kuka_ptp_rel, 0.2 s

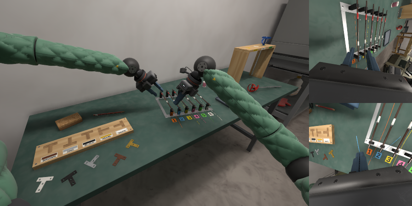R joints 66 13 -52 99 -96 98 11, 724 153 916, -13 47 -87, 88 -35 -32, 0. L joints -50 121 44 114 -70 30 65, 783 273 921, 44 -52 -73, 24 -71 66, 36. Torso joints 496. Camera 146 37 1277, 78 32 -53, 37 -93 0

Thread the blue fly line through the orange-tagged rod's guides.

R: PTP_REL {A1 -1.49, A2 -1.98, A3 1.69, A4 -5.14, A5 3.52, A6 0.93, A7 9.04}
R: GRIP(3.9)
L: PTP_REL {A1 -0.40, A2 3.33, A3 -2.06, A4 -1.50, A5 2.73, A6 -1.90, A7 3.77}
